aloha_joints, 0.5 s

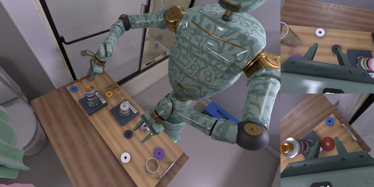R joints 54 61 -59 103 68 -89 -87, 537 -402 977, 48 -23 -85, -43 -90 0, 47. L joints 86 21 -113 103 50 -77 -62, 530 51 940, 67 -10 -74, -16 -99 -2, 62. Torso joints 390. Base. Camera 734 177 1597, -46 -38 -80, -74 67 11
[1.502, 0.374, -1.967, 1.796, 0.878, -1.346, -1.088, 0.56, 0.941, 1.071, -1.021, 1.800, 1.186, -1.553, -1.522, 0.42, 0.390, 0.000, 0.000, 0.000]

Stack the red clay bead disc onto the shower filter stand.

[1.502, 0.374, -1.967, 1.796, 0.879, -1.346, -1.088, 0.56, 1.011, 1.068, -1.013, 2.023, 1.324, -1.609, -1.687, 0.35, 0.390, 0.000, 0.000, 0.000]
